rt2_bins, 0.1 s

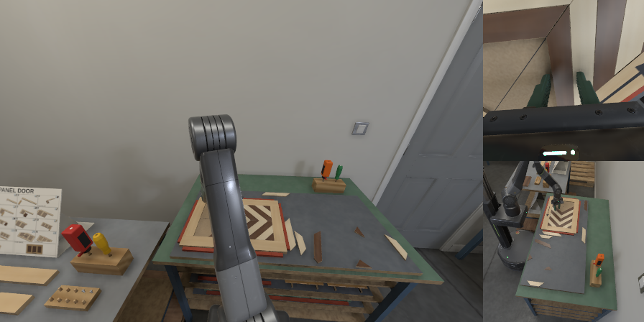R 478 122 848, 0 0 -100, -70 -71 0, 39. Base. Camera -78 8 1517, 88 6 -47, 7 -100 0

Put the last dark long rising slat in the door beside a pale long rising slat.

0 128 126 130 128 128 130 164 128 128 128
